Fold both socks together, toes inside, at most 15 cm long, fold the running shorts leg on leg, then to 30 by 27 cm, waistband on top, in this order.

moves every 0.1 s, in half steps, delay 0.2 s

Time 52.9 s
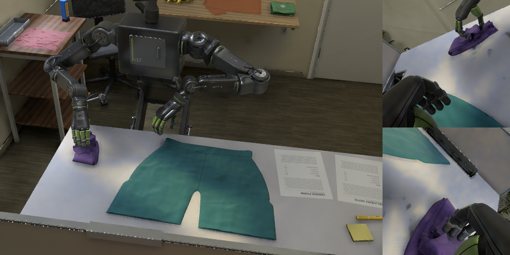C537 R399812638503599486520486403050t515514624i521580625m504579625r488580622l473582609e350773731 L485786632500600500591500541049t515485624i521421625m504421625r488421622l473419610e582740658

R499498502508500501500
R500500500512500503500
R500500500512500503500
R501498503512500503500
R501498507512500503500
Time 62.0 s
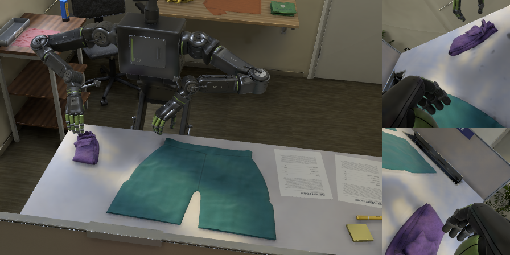C537 R393798646505597477520477405050t515514624i521580625m504579625r488580622l473582609e336744737 L485786633500600500591500541049t515485624i521421625m504421625r488421622l473419610e582740658

R497506518498496499500e498478516
R498510510e503506514
R500514506e507524516
R500520504e508532516
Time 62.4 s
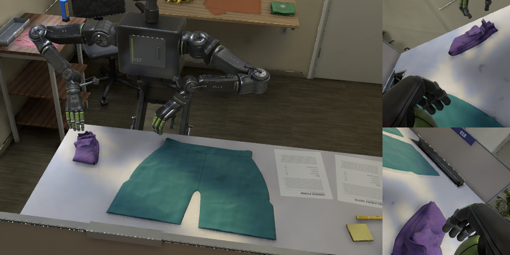C537 R392800650506597475523475406050t515514624i521580625m504579625r488580622l473582609e336738740 L485786633500600500591500541049t515485624i521421625m504421625r488421622l473419610e582740658

R499524504e511534515
R501526503e511536515
R502524501e512536513
R500522500e513532512
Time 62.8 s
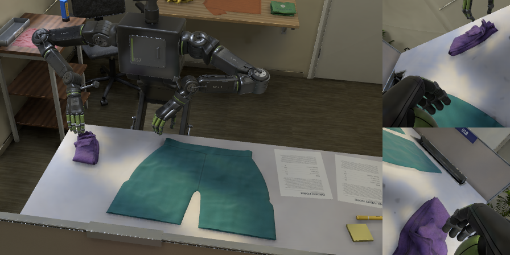C537 R392805651506597475523475406050t515514624i521580625m504579625r488580622l473582609e338746744 L485786633500600500591500541049t515485624i521421625m504421625r488421622l473419610e582740658

R500518500
R501510498
R502504494e507520503
R502500490498500499500e509524504
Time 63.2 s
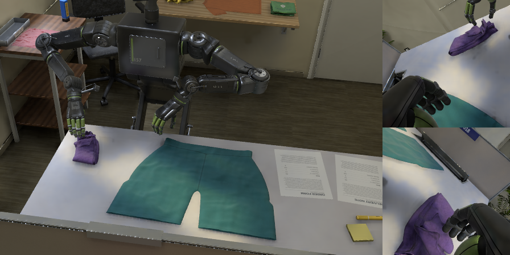C537 R392809651506597475523475406050t515514624i521580625m504579625r488580622l473582609e340751745 L485786633500600500591500541049t515485624i521421625m504421625r488421622l473419610e582740658

R503498488e509520499
R503500488e507516494
R503500488e506516491
R503500486e503514488
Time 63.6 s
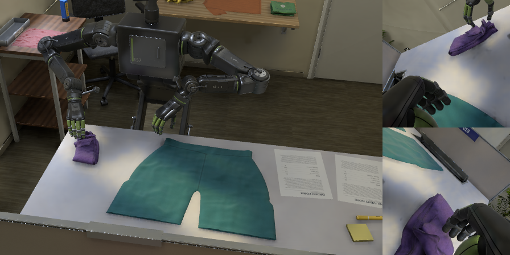C537 R393810648506597475523474406050t515514624i521580625m504579625r488580622l473582609e342756745 L485786633500600500591500541049t515485624i521421625m504421625r488421622l473419610e582740658

R504498484e503514486
R505498483
R505498483
R503498482
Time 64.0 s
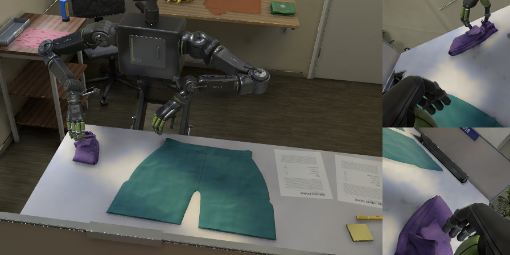C537 R394810644506597475523474406050t515514624i521580625m504579625r488580622l473582609e343759742 L485786632500600500591500541049t515485624i521421625m504421625r488421622l473419610e582740658

R503498482
R505496483
R506494481
R504494480
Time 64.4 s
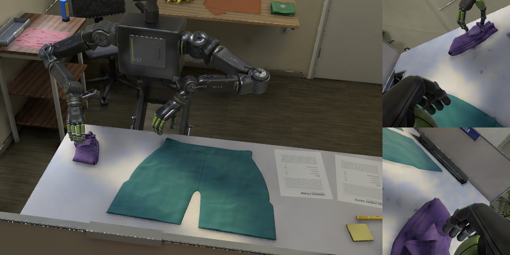C537 R394809640506597475523474406050t515514624i521580625m504579625r488580622l473582609e344762739 L485786632500600500591500541049t515485624i521421625m504421625r488421622l473419610e582740658

R505494483
R504494484
R502494484e499502480
R502492486502500501500
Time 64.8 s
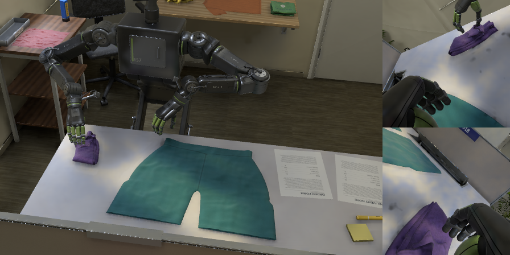C537 R395808636506597475523474406050t515514624i521580625m504579625r488580622l473582609e345765735 L485786632500600500591500541049t515485624i521421625m504421625r488421622l473419610e582740658

R503490486502502501500
R503488486502504501500
R503486488502504501500
R502486490502504501500
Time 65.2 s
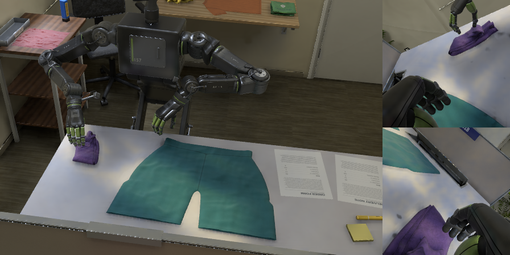C537 R395807633505597476521476405050t515514624i521580625m504579625r488580622l473582609e345766731 L485786632500600500591500541049t515485624i521421625m504421625r488421622l473419610e582740658

R504486491504504501500
R503488493504504501500
R500488494502504501500
R500490494503504499500
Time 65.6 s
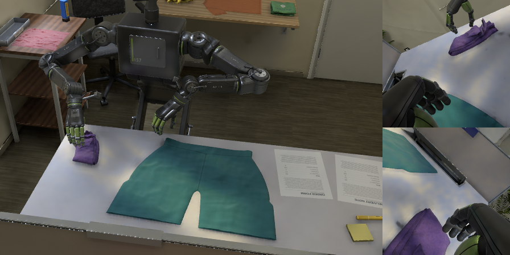C537 R396804631504598479518478404050t515514624i521580625m504579625r488580622l473582609e346768727 L485786632500600500591500541049t515485624i521421625m504421625r488421622l473419610e582740658

R502490494
R501494498
hold
hold
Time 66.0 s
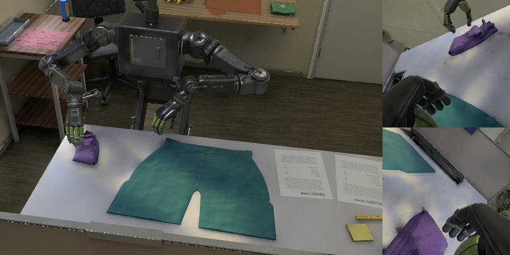C537 R396803630504598480517479404050t515514624i521580625m504579625r488580622l473582609e346769726 L485786632500600500591500541049t515485624i521421625m504421625r488421622l473419610e582740658

hold
R501498496504504501500t500505500i500495500m500495500r500495500l500494500
R504498491506506502500
R503498486508508501500t500505500i500495500m500495500r500495500l500494500
R504500484508508501500t500504500i500496500m500496500r500496500
